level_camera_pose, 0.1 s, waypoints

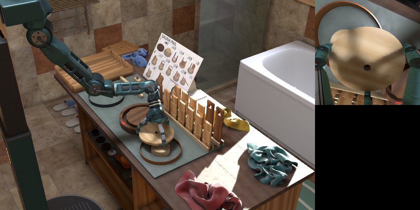R -20 1273 1610, 0 100 -1, -38 1 92, 148, tips 0 -92 146, 79 46 147, -80 46 147. Base. Camera 2184, -1 56 83, 100 1 0
R495818653500600499462501592148t500500500i500500500m500500500 B500500500

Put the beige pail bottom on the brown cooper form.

R490817668500600500461500592148t500517505i469482508m532482509
